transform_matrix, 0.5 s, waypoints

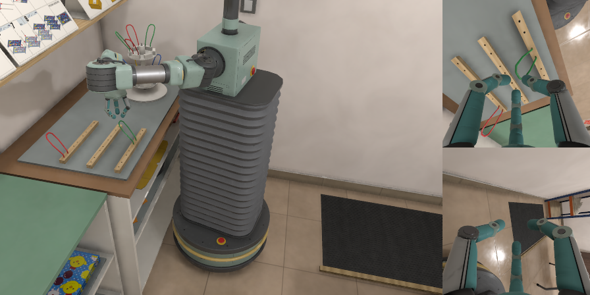R -90 -394 469, -63 -53 -57, -78 42 47, 45, tips 0 -31 147, 27 15 146, -27 16 147. L 398 285 927, 0 0 -100, -98 -21 0, 24, tips 0 20 147, 17 -10 147, -17 -10 147. Base. Camera -494 1366 1781, 29 -75 -60, -92 -39 5
right matrix: 0.010 -0.779 -0.627 -0.090 -0.736 0.418 -0.532 -0.394 0.676 0.467 -0.570 0.469; gripper: 0.045; thumb: 0.000 -0.031 0.147; index: 0.027 0.015 0.146; middle: -0.027 0.016 0.147
left matrix: 0.212 -0.977 0.002 0.398 -0.977 -0.212 -0.001 0.285 0.002 -0.002 -1.000 0.927; gripper: 0.024; thumb: 0.000 0.020 0.147; index: 0.017 -0.010 0.147; middle: -0.017 -0.010 0.147
base: 0.000 0.000 0.000

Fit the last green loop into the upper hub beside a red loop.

right matrix: 0.010 -0.779 -0.626 -0.090 -0.737 0.418 -0.532 -0.394 0.676 0.467 -0.570 0.469; index: 0.026 0.016 0.146; middle: -0.027 0.016 0.146
left matrix: 0.212 -0.977 0.002 0.397 -0.977 -0.212 -0.002 0.285 0.002 -0.002 -1.000 0.892; index: 0.018 -0.010 0.147; middle: -0.018 -0.010 0.147
